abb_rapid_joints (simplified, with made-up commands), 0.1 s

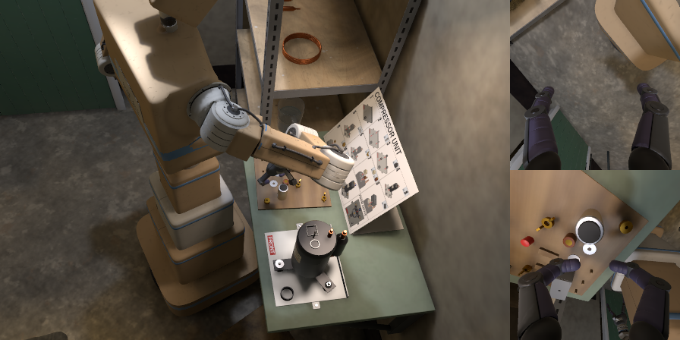R joints 64 36 -111 110 -51 -29 -28, 243 -198 865, -1 16 -99, -100 -5 0, 40, tips 0 -29 130, 0 28 131. L joints -31 12 -5 66 -4 -30 59, 40 356 642, 7 6 -100, -69 -72 -9, 126, tips 0 74 146, 0 -73 147. Torso joints 660. Base. Camera -252 -864 2181, 29 46 -84, 88 -48 4
T_ROB_R: MoveAbsJ [63.6,36.2,-111.4,110.4,-51.3,-28.7,-28.1], v10, fine, tool0;
T_ROB_R: g_MoveTo 39.9;
T_ROB_R: Set_thumb [0.0,-28.7,130.1];
T_ROB_R: Set_index [0.0,27.9,130.8];
T_ROB_L: MoveAbsJ [-31.2,11.7,-4.8,65.8,-3.8,-30.1,58.9], v10, fine, tool0;
T_ROB_L: g_MoveTo 126.1;
T_ROB_L: Set_thumb [0.0,74.1,145.9];
T_ROB_L: Set_index [0.0,-73.3,147.0];
Set_torso [660.2];
Set_base [0.0,0.0,0.0];

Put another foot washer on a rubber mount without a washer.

T_ROB_R: MoveAbsJ [62.5,32.8,-112.3,103.5,-47.9,-25.1,-36.0], v300, fine, tool0;
T_ROB_R: g_MoveTo 40.2;
T_ROB_R: Set_thumb [0.0,-29.2,130.2];
T_ROB_R: Set_index [0.0,27.9,130.7];
T_ROB_L: Set_thumb [0.0,75.0,145.6];
T_ROB_L: Set_index [0.0,-73.5,147.1];
Set_base [0.2,0.1,0.0];
